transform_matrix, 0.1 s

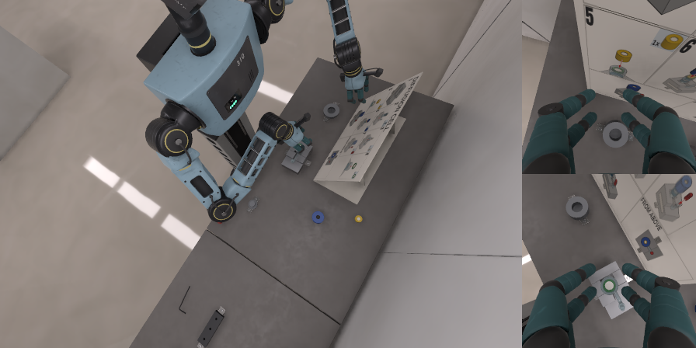R 289 51 143, 19 37 -91, 88 -47 -1, 34, tips 19 -25 131, 19 25 131, -19 26 131, -19 -26 131. L 390 321 125, 32 8 -94, 26 -97 0, 36, tips 19 26 131, 19 -26 131, -19 -25 131, -19 26 131. Base. Camera 516 -283 995, -32 15 -94, 83 53 -19
right matrix: 0.430 0.882 0.194 0.289 0.798 -0.471 0.375 0.051 0.422 -0.006 -0.907 0.143; gripper: 0.034; thumb: 0.019 -0.025 0.131; index: 0.019 0.025 0.131; middle: -0.019 0.026 0.131; ring: -0.019 -0.026 0.131
left matrix: 0.911 0.258 0.323 0.390 0.245 -0.966 0.082 0.321 0.333 0.004 -0.943 0.125; gripper: 0.036; thumb: 0.019 0.026 0.131; index: 0.019 -0.026 0.131; middle: -0.019 -0.025 0.131; ring: -0.019 0.026 0.131
base: 0.000 0.000 0.000

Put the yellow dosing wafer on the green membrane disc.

right matrix: 0.434 0.878 0.203 0.290 0.797 -0.479 0.369 0.043 0.421 0.002 -0.907 0.142; gripper: 0.038; thumb: 0.019 -0.028 0.131; index: 0.019 0.028 0.131; middle: -0.019 0.028 0.131; ring: -0.019 -0.028 0.131
left matrix: 0.911 0.258 0.323 0.390 0.244 -0.966 0.082 0.321 0.333 0.004 -0.943 0.125; thumb: 0.019 0.027 0.131
